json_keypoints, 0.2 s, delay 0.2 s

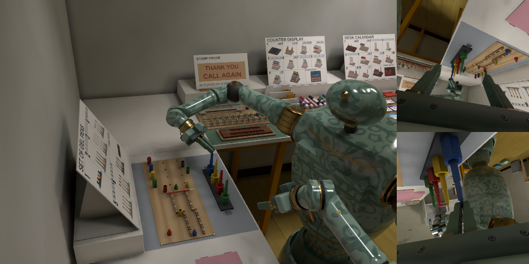R 352 -408 130, -39 82 -42, -90 -43 -1, 5. L 385 -7 197, -2 -71 -71, 100 -2 0, 80. Base. Camera 990 510 901, -45 -72 -53, -87 50 5
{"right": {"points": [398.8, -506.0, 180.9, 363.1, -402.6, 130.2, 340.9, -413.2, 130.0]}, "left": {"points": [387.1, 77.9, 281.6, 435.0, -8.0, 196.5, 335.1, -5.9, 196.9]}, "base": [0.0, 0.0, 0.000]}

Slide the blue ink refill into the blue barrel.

{"right": {"points": [399.4, -505.4, 181.0, 367.9, -400.0, 129.9, 336.8, -415.1, 129.8]}, "left": {"points": [387.2, 77.9, 281.4, 435.1, -7.9, 196.4, 335.1, -5.9, 196.8]}, "base": [0.1, -0.1, 0.000]}
